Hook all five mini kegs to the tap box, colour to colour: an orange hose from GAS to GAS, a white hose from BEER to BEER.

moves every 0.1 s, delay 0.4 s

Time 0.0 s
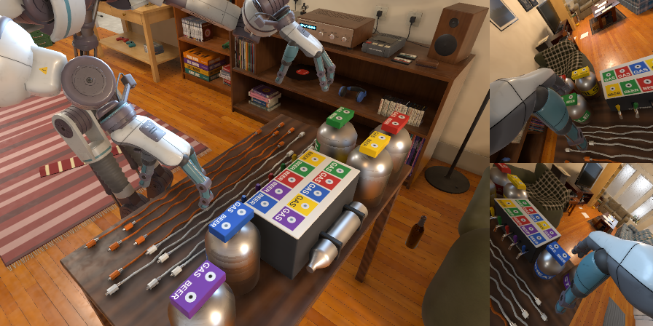C539 R462620375500600500594500467120t521486652i530630654m506630655e334519359 L542613484500600500406500533119t521513652i530370654m506370654e503605597

hold
B497502496
B490508484
B479516468
B470525453
B462531443
B458535436
B457536434
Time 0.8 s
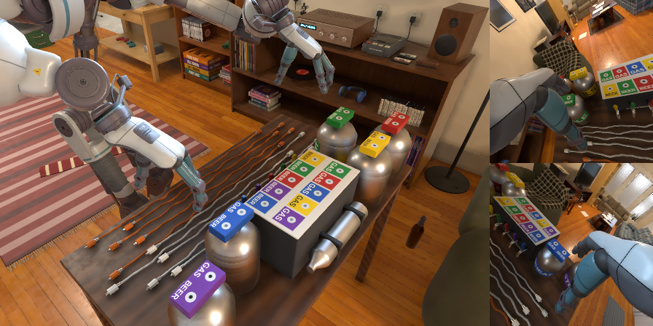C539 R454621374499600501593501463120t521486652i530630654m506630655e324519365 L538614480499600501407499537119t521513652i530370654m506370654e504605596

B459535436
B464531443
B471525454
B479517467
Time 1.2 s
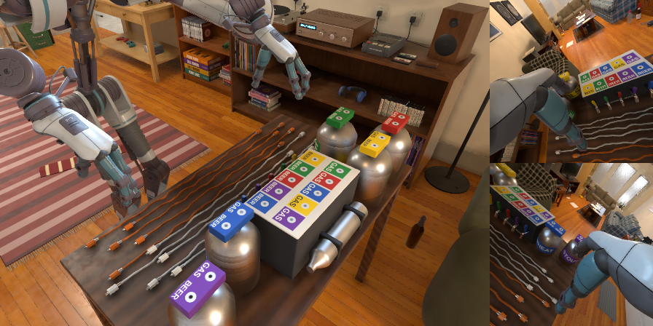C539 R414620383500600500585500447120t521486652i530630654m506630655e287519395 L516612472500600501415500553119t521513652i530370654m506370654e504605590

B489508483
hold
hold
hold
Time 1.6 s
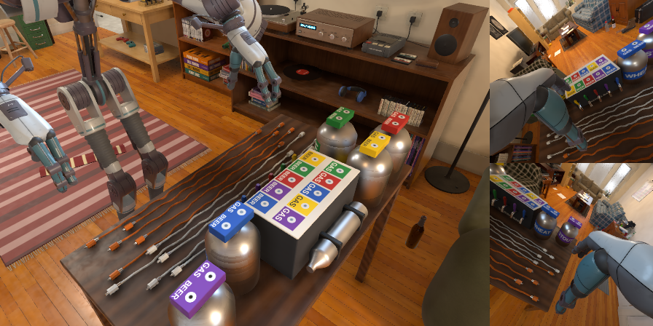C539 R386619394500600500577500436120t521486652i530630654m506630655e261519423 L500612468500600500423500564119t521513652i530370654m506370654e504605586

hold
hold
hold
hold
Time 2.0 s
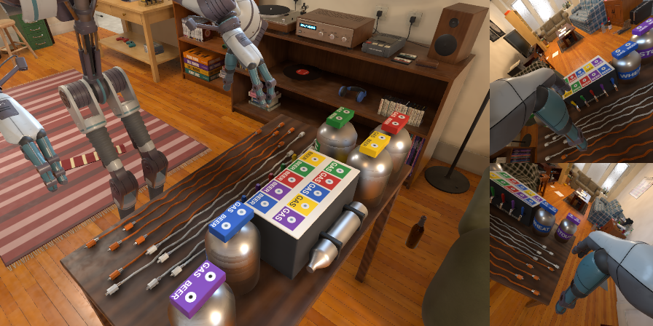C539 R385621393500600501576501435120t521486652i530630654m506630655e260519425 L499613466500600501424499565119t521513652i530370654m506370654e504605586

hold
hold
hold
R499502501 L500502501e498506498
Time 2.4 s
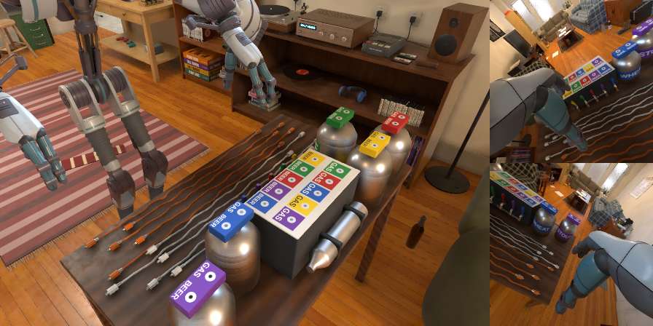C539 R385620394500600500576500435120t521486652i530630654m506630655e260519425 L499613467500600500424500565119t521513652i530370654m506370654e504605586

R499511501501500501500e498516498 L499513501501500501500e491529493
R499522501e499526497 L499525500e485553486
R500529500e501526498 L499530499e483564482
R501523498e502517500 L501523499e484560479
